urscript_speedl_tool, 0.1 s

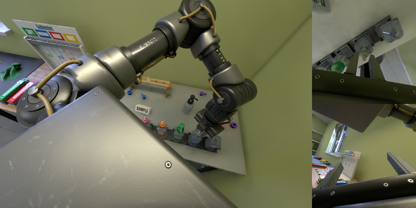R -55 444 123, -53 -50 68, 83 -47 29, 110. L 217 546 205, 0 100 0, 51 0 -86, 26. Base. Head 43 56. Camera 706, 0 83 55, 100 0 0

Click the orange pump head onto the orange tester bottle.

speedl(in_tool([0.000, 0.000, 0.000, 0.00, 0.00, 0.00]), a=5) # right
rq_move(0) # right
speedl(in_tool([0.010, -0.025, -0.193, 0.00, 0.01, -0.30]), a=5) # left
rq_move(149) # left
set_base([0.000, 0.000, 0.00])
set_head([0.00, 0.00])
